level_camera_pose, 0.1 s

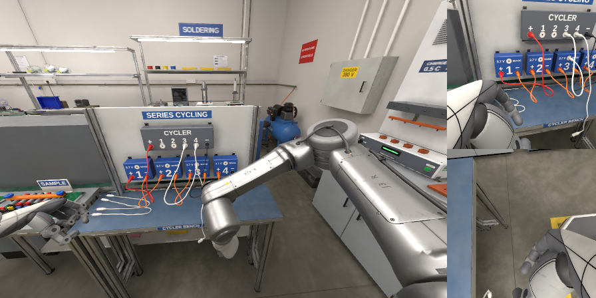R -24 522 344, -49 67 56, 65 70 -27, 12, tips 16 31 123, 18 71 124, 7 47 80, -11 44 72. L -389 377 274, 57 82 10, 17 0 -98, 11, tips 17 -31 122, 18 -70 123, 7 -47 80, -11 -43 71. Base. Camera 1339, 0 44 90, 100 0 0
R494630336451567556565570473012t500500500i500500500m500500500r500500500 L403594319557582510517500402011t500500500i500500500m500500500r500500500 B500500500

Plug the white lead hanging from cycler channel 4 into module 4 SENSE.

R494634336444565552554576464012m500500499
